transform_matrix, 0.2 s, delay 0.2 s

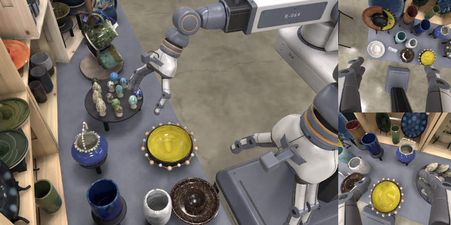R 648 -168 264, 58 22 -78, 32 -95 -3, 104, tips 0 -61 145, 12 60 147, -12 60 147. L 573 256 463, 24 -7 -97, 9 -99 10, 126, tips 0 75 145, 12 -74 147, -12 -74 147. Camera 792 404 904, -23 -60 -77, -94 35 1
right matrix: 0.748 0.317 0.583 0.648 0.231 -0.948 0.219 -0.168 0.622 -0.029 -0.783 0.264; gripper: 0.104; thumb: 0.000 -0.061 0.145; index: 0.012 0.060 0.147; middle: -0.012 0.060 0.147
left matrix: 0.968 0.087 0.235 0.573 0.107 -0.992 -0.073 0.256 0.227 0.096 -0.969 0.463; gripper: 0.126; thumb: 0.000 0.075 0.145; index: 0.012 -0.074 0.147; middle: -0.012 -0.074 0.147

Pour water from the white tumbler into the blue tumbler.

right matrix: 0.751 0.298 0.589 0.655 0.226 -0.955 0.194 -0.086 0.620 -0.013 -0.784 0.218; gripper: 0.106; thumb: 0.000 -0.062 0.145; index: 0.012 0.061 0.146; middle: -0.012 0.061 0.146
left matrix: 0.968 0.087 0.236 0.573 0.107 -0.992 -0.074 0.256 0.228 0.097 -0.969 0.463
